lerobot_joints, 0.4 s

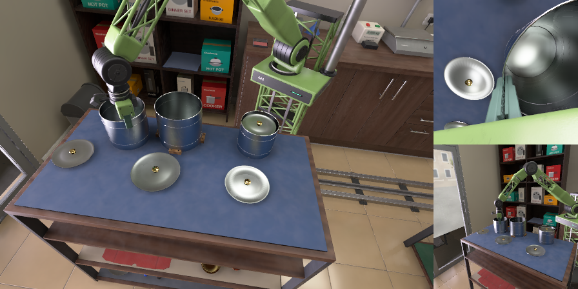R joints 15 46 94 0 41 9, 893 -220 1024, 0 0 -100, -40 -92 0, 2. Torso joints 755. Base. Camera 1205 392 1610, -57 -39 -72, -62 78 6
{"j1.pos": 14.8, "j2.pos": 45.6, "j3.pos": 93.7, "j4.pos": 0.0, "j5.pos": 40.5, "j6.pos": 8.5, "grip.pos": 2, "t1.pos": 755.2, "forward.pos": 0.0, "left.pos": 0.0, "turn_left.pos": 0.0}

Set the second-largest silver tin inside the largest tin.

{"j1.pos": 14.8, "j2.pos": 44.4, "j3.pos": 93.2, "j4.pos": 0.1, "j5.pos": 42.2, "j6.pos": 8.3, "grip.pos": 0, "t1.pos": 755.5, "forward.pos": 0.0, "left.pos": -0.1, "turn_left.pos": 0.0}
